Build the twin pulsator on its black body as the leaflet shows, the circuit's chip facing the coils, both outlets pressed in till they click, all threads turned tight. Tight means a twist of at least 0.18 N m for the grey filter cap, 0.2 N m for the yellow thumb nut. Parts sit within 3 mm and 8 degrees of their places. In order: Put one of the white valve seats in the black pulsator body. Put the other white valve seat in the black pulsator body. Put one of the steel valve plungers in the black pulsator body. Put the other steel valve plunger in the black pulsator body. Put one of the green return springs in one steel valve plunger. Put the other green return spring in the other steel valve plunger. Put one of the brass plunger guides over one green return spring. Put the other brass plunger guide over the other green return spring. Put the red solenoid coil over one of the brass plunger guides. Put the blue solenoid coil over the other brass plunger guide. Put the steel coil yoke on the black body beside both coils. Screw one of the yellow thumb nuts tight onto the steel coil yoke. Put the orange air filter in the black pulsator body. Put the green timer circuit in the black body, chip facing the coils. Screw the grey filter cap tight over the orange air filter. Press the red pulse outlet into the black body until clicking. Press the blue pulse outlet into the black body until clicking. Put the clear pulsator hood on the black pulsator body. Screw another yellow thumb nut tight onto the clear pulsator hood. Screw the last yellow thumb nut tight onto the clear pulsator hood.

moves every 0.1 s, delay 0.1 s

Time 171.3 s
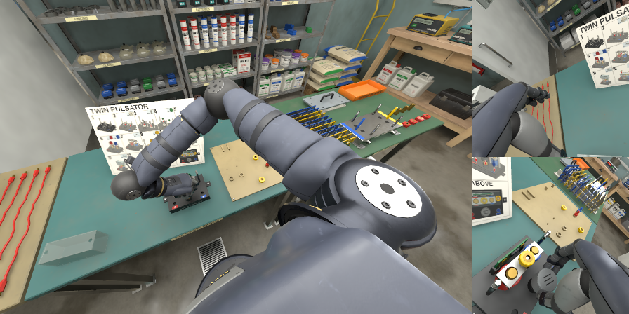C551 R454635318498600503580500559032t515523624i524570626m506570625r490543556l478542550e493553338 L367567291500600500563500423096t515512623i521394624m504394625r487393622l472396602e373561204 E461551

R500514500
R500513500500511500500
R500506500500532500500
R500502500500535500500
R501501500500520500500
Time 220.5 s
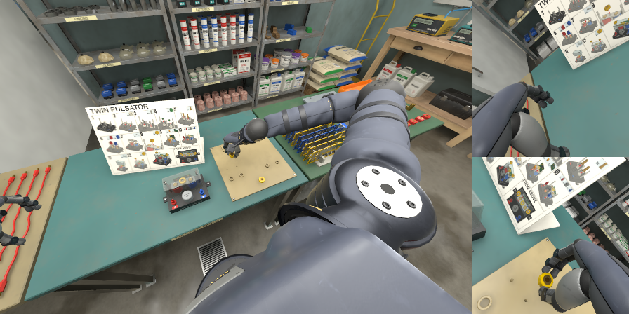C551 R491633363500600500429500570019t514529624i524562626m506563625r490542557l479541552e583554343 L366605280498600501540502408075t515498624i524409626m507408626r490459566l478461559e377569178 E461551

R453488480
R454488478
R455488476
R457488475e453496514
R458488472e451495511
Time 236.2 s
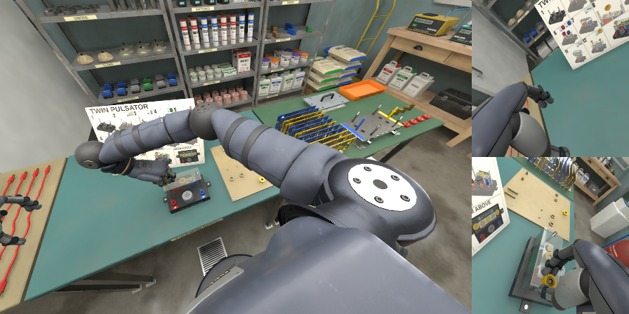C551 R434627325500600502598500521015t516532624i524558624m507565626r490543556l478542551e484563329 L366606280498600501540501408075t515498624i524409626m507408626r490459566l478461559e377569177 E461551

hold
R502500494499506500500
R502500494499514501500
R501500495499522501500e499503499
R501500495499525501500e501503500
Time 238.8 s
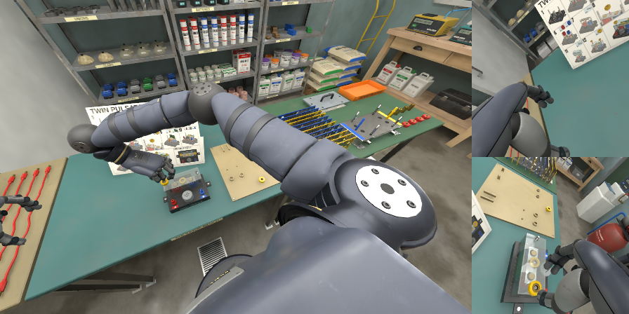C551 R438615325499600501599501515033t515523624i524571625m506571626r490541565l479539559e488544334 L366606281498600501540501408075t515498624i524409626m507408626r490459566l478461559e377569178 E461551

R541509507500467499500r500500501
R543512507500467499500
R544514507500466499500
R543513507500466500500
R543514506500467500500
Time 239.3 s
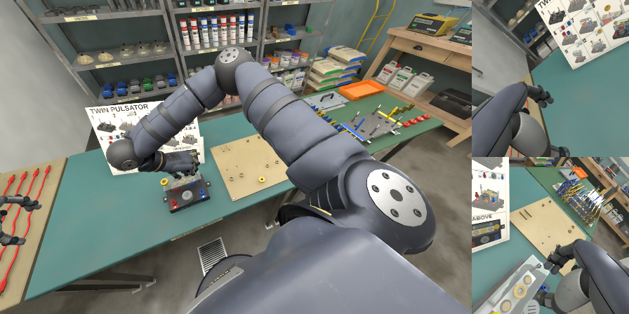C551 R460621329499600501571500571033t515523624i524571625m506571626r490541566l479539559e506537345 L366605280498600501540502408075t515498624i524409626m507408626r490459566l478461559e377569178 E461551

R544513506500467499500
R544514506500467499500e546500515
R543513506500467499500e552503514
R541513506500467500500e563513512
R539512506500466500500e577521508
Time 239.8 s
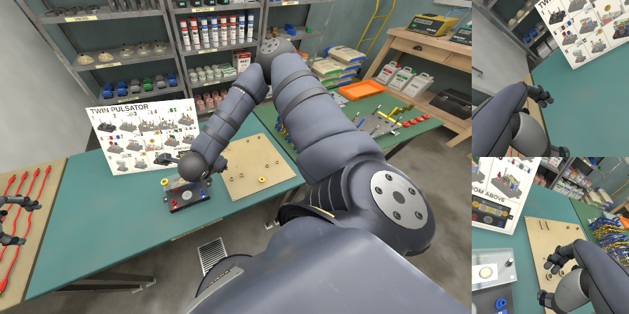C551 R483628333500600500517500599033t515523624i524571625m506571626r490541566l479540559e533538353 L366606280498600501540502408075t515498624i524409626m507408626r490459566l478461559e377569178 E461551

R538512506500466500500e590526499
R536511506500468500500e596524487
R527508504501476500500e576519482
R517504503501485500500e551512483
R511503503501489500500e537509484
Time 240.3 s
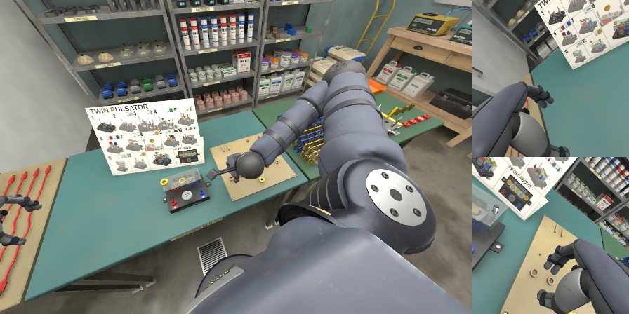C551 R500633336500600500464500593033t515523624i524571625m506571626r490541566l479540559e573549348 L366605280498600501540502408075t515498624i524409626m507408626r490459566l478461559e376569178 E461551

R510504503501490500500e534508484
R511505501500490501500e534511481
R511503500499490501500e539518474 Le500501500
R512503501499489500500e540520469
R515504504500489500500e535510470 Le501500500
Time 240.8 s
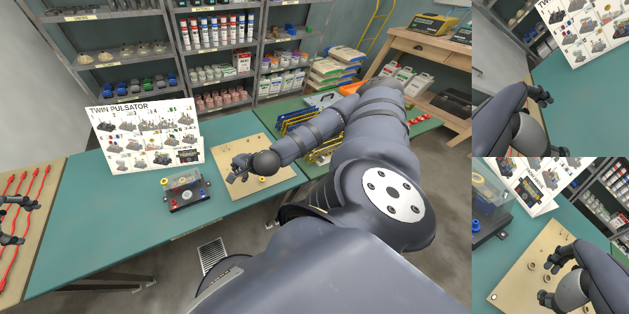C551 R506635336500600499447500585033t515523624i524571625m506571626r490541566l479540559e593556336 L366605280498600501540502408075t515498624i524409626m507408626r490459566l478461559e377569178 E461551

R514504504501489500500e527500475
R514504503501489500500
R513504502500488500500
R514504502500488500500
R522508503500481500500
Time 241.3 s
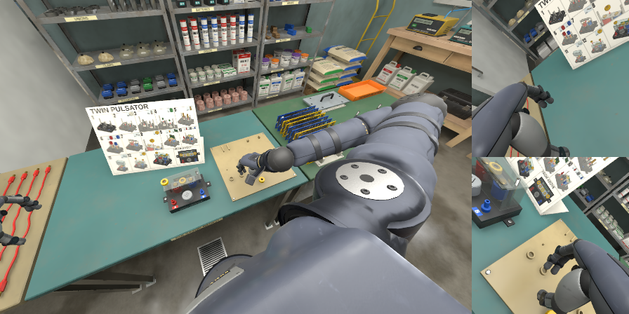C551 R514638338500600500430500571033t515523624i524571625m506571626r490541566l479540559e605554325 L366605281498600501540502408075t515498624i524409626m507408626r490459566l478461559e377570178 E461551

R531511504499473500500e520479473 Le500500500
R530511505500474500500e512479481
R522510504500479500500e503482494
R517510503500482500500
R513509503500486501500
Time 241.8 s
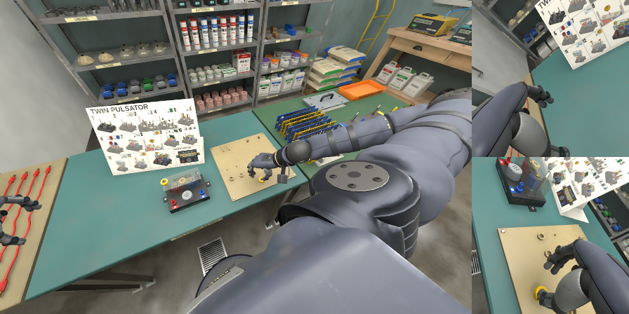C551 R527643340500600500407501538033t515523624i524571625m506571626r490541566l479540559e610545318 L366605281498600501540502408075t515498624i524409626m507408626r490459566l478461559e377570178 E461551

R506504502501492501500
hold
R500500499
hold
hold
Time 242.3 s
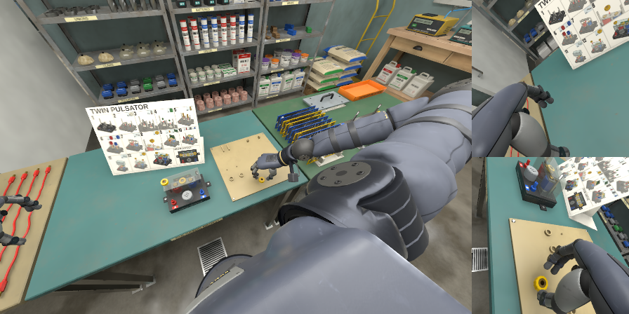C551 R529645341500600501404499528033t515523624i524571625m506571626r490541566l479540559e609543319 L366605281498600501540502408075t515498624i524409626m507408626r490459566l478461559e377570178 E461551

R501505501
R502510502
R502513502
R501512501
R500507500
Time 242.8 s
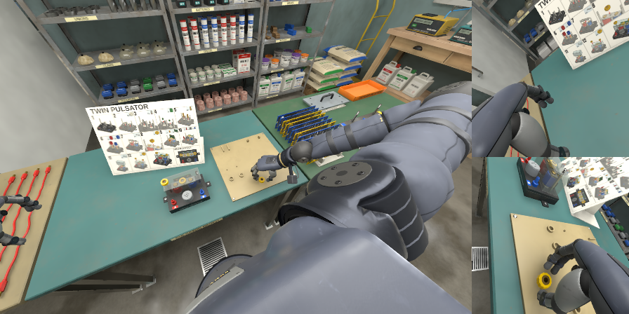C551 R530649342500600500404500528033t515523624i524571625m506571626r490541566l479540559e609545320 L366605280498600501540502408075t515498624i524409626m507408626r490459566l478461559e377570178 E461551

hold
hold
R500500500t500504500i500497501m500495500
Rt500505500i500496501
Ri500496500m500494500
Rt500504500i500493500m500494500
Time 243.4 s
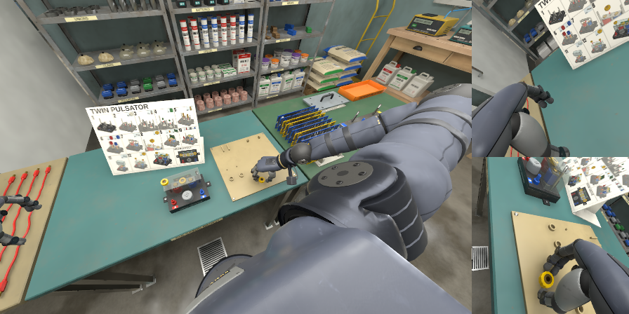C551 R530650342500600501404500528028t515526624i524569626m506568626r490541566l479540559e608547321 L366605280498600501540502408075t515498624i524409626m507408626r490459566l478461559e377570178 E461551

Rt500504500i500493500m500494500
Rt500499500m500499500
Rt500501499i500498499m500498499
Rt501508498i499497499m500496498r500500499
Rt502514496i499495498m500494497r500500497l500500497
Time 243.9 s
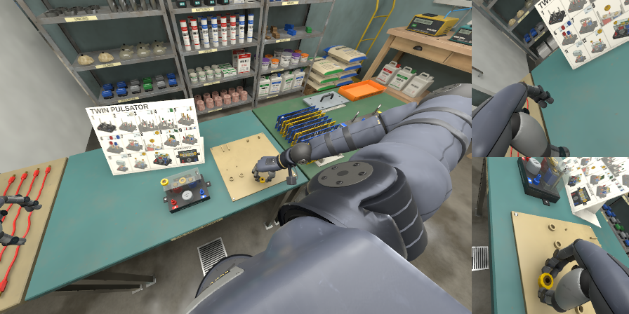C551 R530650342500600501404499528021t515526624i524562626m506563626r490541566l479540559e608547320 L366605280498600501540502408075t515498624i524409626m507408626r490459566l478461559e377570178 E461551

Rt501512497m500495498
R500498500r500500497
R498488500500501500500m500494498r500500497l501501498e500492498
R493479499500502500500l501501498e499488498
R477477497499505500500t501511498r500500497l501501498
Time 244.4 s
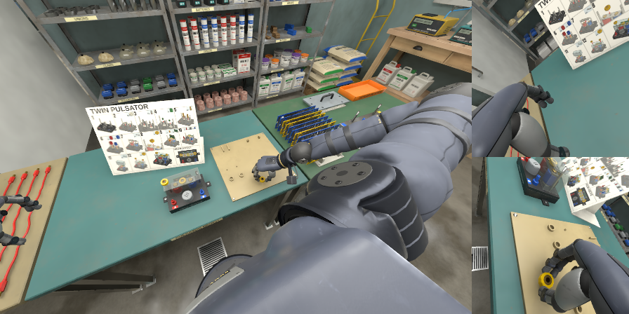C551 R529648342500600501404499529019t515528624i524562625m506563625r490540562l479540556e608545320 L366605280498600501540502408075t515498624i524409626m507408626r490459566l478461559e377570178 E461551

R462478497500508500500l500500498
R454479498500509500500t501512497r500501497l500500498
R453481498500510500500l500500498
R453481497500510500500t501513497r500501498l500501498
R452481497501509500500i499494498m499493497r500501498
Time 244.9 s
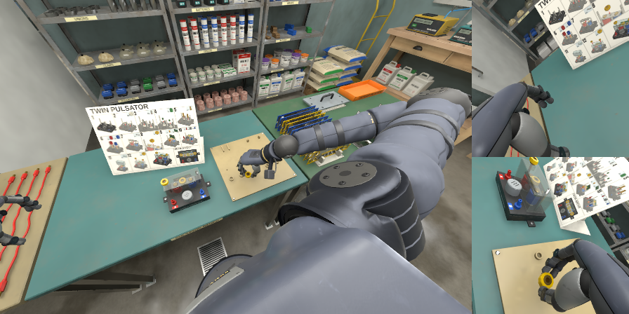C551 R508636340500600500410500543019t515529624i524562625m507563626r490541558l479541552e602555328 L366605280498600501540502408075t515498624i524409626m507408626r490459566l478461559e377570178 E461551

R452481496500509500500l500501499
R453481497500510500500t501513496r499501499
R453481497500510500500
R453481497501510500500t501514496r500501499e447525527
R453481496501510500500e443519525
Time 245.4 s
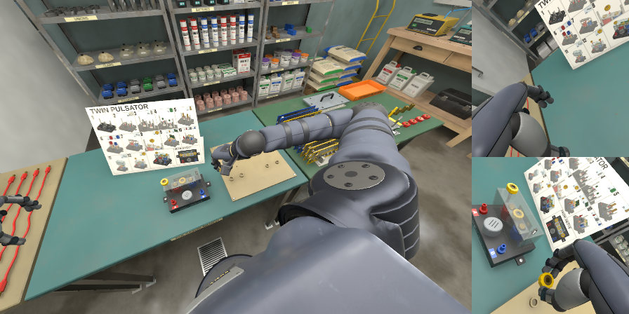C551 R483625338500600500419500558019t515529624i524562625m506563625r490542556l478542551e579572343 L366605280498600501540502408075t515498624i524409626m507408626r490459566l478461559e377570178 E461551

R455482496500509500500i499493498e442511521
R461489497500508500500t501514496
R469495498500507500500
R483498498
hold
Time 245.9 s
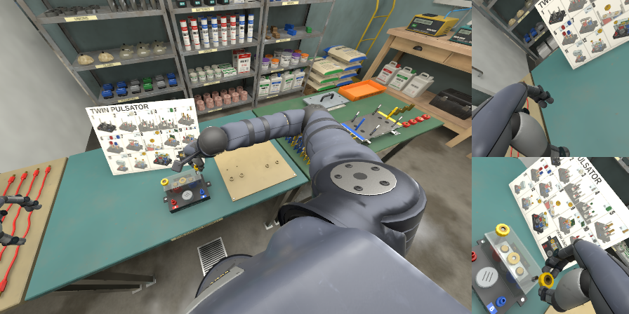C551 R463620336500600500428500569019t515529624i524562625m506563625r490543556l478542551e557576349 L366606280498600501540502408075t515498624i524409626m507408626r490459566l478461559e377570178 E461551

R501500500
hold
hold
hold
R500507502
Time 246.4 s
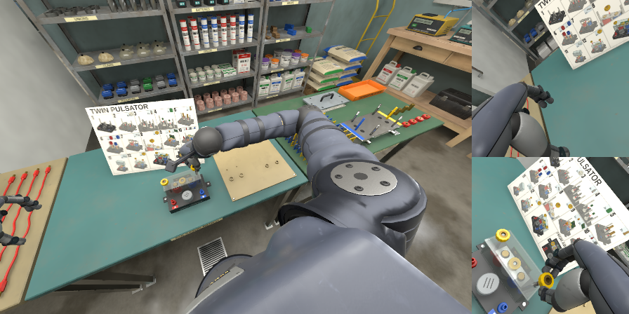C551 R462619336500600500428500570019t515529624i524562625m506563625r490543556l478542551e555577349 L366605280498600501540502408075t515498624i524409626m507408626r490459566l478461559e377570178 E461551

R500514503
R501514502499500500500
R501511500
R500508500
R499506500500504501500
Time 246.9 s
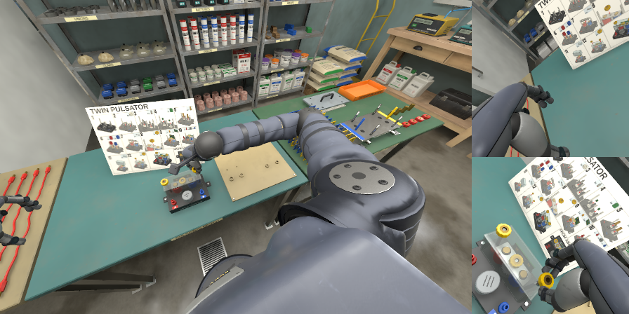C551 R462625337500600499428501570019t515529624i524562625m506563625r490543556l478542551e556579348 L366605280498600501540502408075t515498624i524409626m507408626r490459566l478461559e377570178 E461551

R500503500500521501500
R500501500500537500500
R500500501500529500500
hold
R500499501501502500500
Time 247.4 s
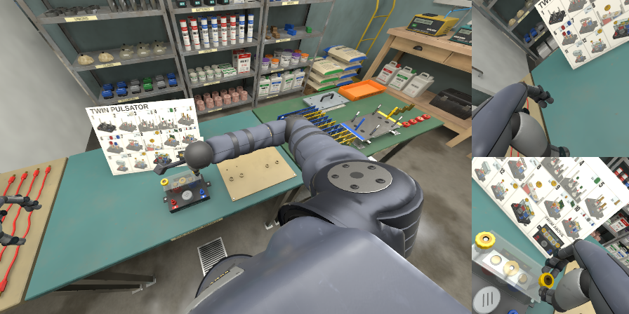C551 R462626337499600499459500591018t514528624i524561625m506563625r490543556l478542551e547585348 L366606281498600501540502408075t515498624i524409626m507408626r490459566l478461559e378570178 E461551

hold
hold
R498499504500500499500t501511497i499496499m500495498
R496499507t500504499i500499499m500498499
R488499507t501500500i500501500m500501500
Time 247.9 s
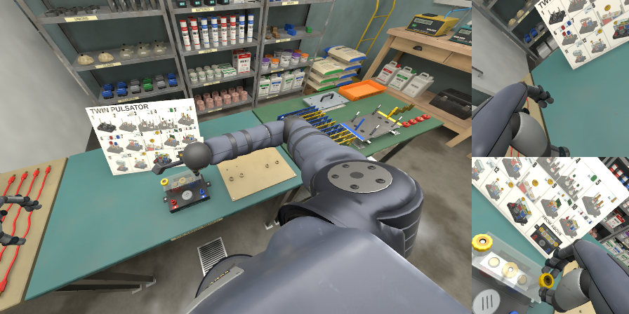C551 R461626338500600500460500592019t514526624i524560625m506561625r490543556l478542551e545584348 L366605281498600501540502408075t515498624i524409626m507408626r490459566l478461559e377570178 E461551

R481499507t501501500i500504501m500504501
R481500513t502502499i500505501m500506501
R487500519t501504499i500506500m500506500
R500500521t500502499i500509500m500508500r500498504l501498502
R512499518r500499504l501497503
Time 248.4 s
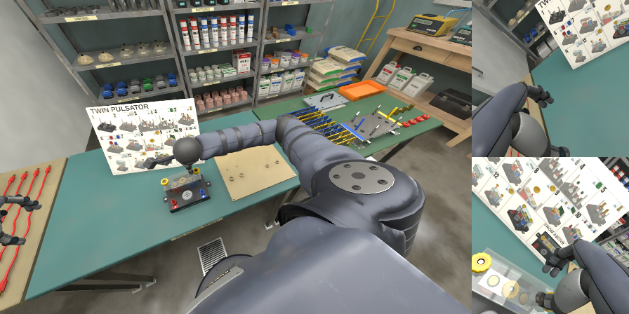C551 R455626343500600500460500592031t516521625i524566625m506567625r490543556l478542551e542583348 L366606281498600501540502408075t515498624i524409626m507408626r490459566l478461559e378570178 E461551

R521500511r500498507l500499504
R523500502t494497500l500499503
R519501490t493495500r500500504
R511501482t495493500r500500502l500500502
R500501479t497493500r500500502l500500502
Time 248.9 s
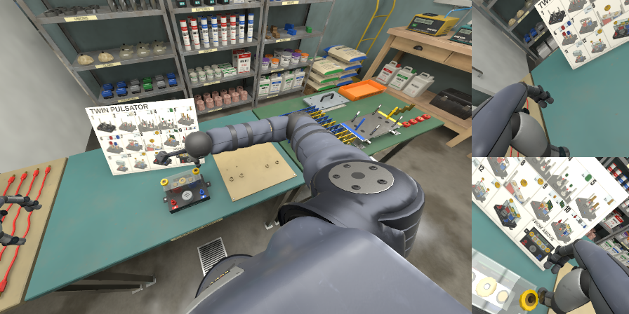C551 R463626345499600500460500592034t513523624i524572625m506572625r490541564l479539556e550582348 L366605280498600501540502408075t515498624i524409626m507408626r490459566l478461559e377570178 E461551

R489500482t500494501
R482500490t502498501r500500502l500500502
R479500499t503501501
R483500509t504504500l501500502
R491500516t503505500
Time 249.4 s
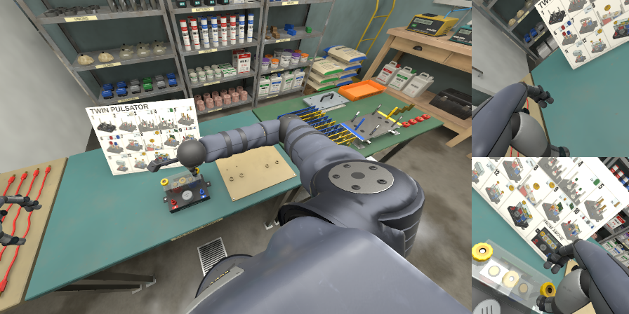C551 R456626339500600500460500592042t514516625i524572625m506572625r490541566l478539559e541584348 L366605281498600501540502408075t515498624i524409626m507408626r490459566l478461559e377570178 E461551

R502500520t501505500
R512500518t499505500
R519500511t497505499
R524501502t493502499
R520502491t492498500
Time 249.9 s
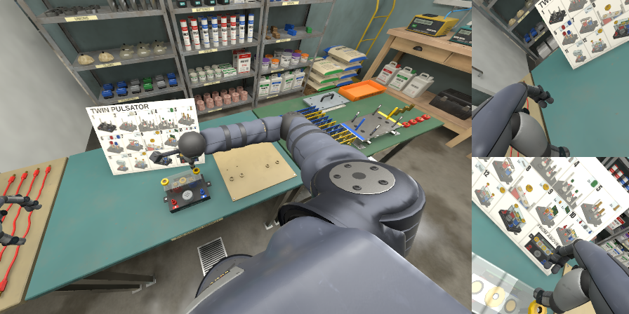C551 R459626347499600500460500592031t520526624i524572625m506572625r490541566l479539560e549582348 L366606280498600501540502408075t515498624i524409626m507408626r490459566l478461559e378570178 E461551

R512501482t493494501e506506497
R500501479t496493501
R489501482t499494500
R482500490t501496500
R479500498t505497500
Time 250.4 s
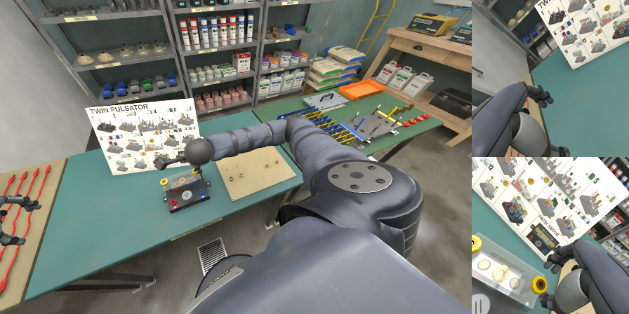C551 R461627339500600500460500592038t508519624i524572625m506572625r490541566l479539560e544585348 L366605280498600501540502408075t515498624i524409626m507408626r490459566l478461559e377570178 E461551

R482500509t507501501
R489500517t507504500
R500500520t505507500
R511500520t502508499
R520500513t498508499
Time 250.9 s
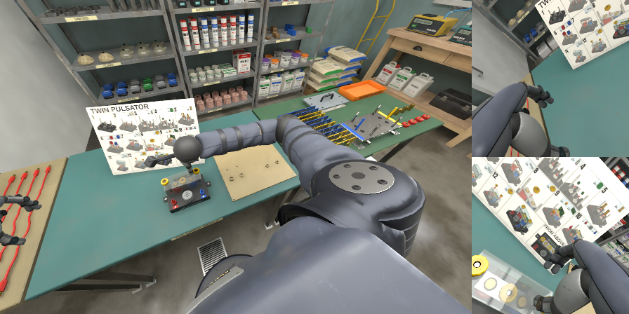C551 R456627345500600500460500592042t521515625i524572625m506572625r490541566l479539560e544583348 L366606281498600501540502408075t515498624i524409626m507408626r490459566l478461559e378570178 E461551

R524500504t492506500
R521501492t490500501
R513502483t491495501
R501501479t494491501
R491501480t498489501
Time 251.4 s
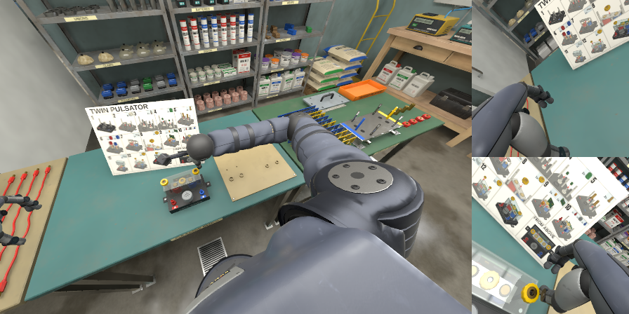C551 R463626344499600500460500592028t513529623i524572625m506572625r490541566l479539560e550582348 L366605280498600501540502408075t515498624i524409626m507408626r490459566l478461559e377570178 E461551

R491500488t501492501
Rt505494501
Rt505498501
Rt503503500
hold
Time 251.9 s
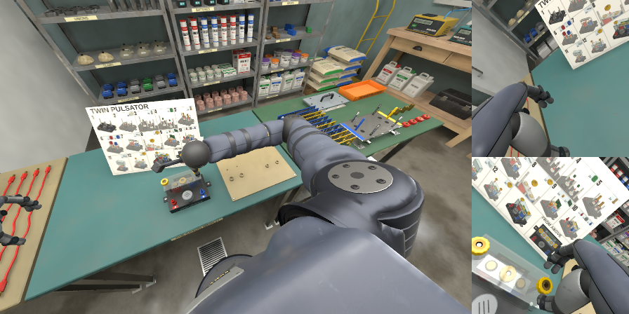C551 R461627339500600500460500592040t514517625i524572625m506572625r490541566l479539560e546584348 L366605280498600501540502408075t515498624i524409626m507408626r490459566l478461559e377570178 E461551

hold
R490500501t501502500
R481500503t501503500
R482499510
R489500517t502507499
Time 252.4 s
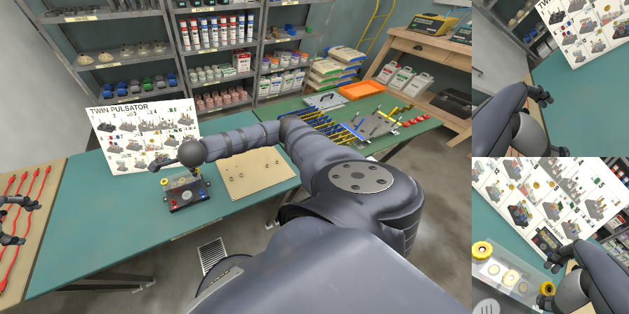C551 R456627339500600500460500592040t514517625i524572625m506572625r490541566l479539560e541584348 L366605281498600501540502408075t515498624i524409626m507408626r490459566l478461559e377570178 E461551

R502500520
R513500518t499505499
R520500509
R523501499t496499500
R517501489t497496501
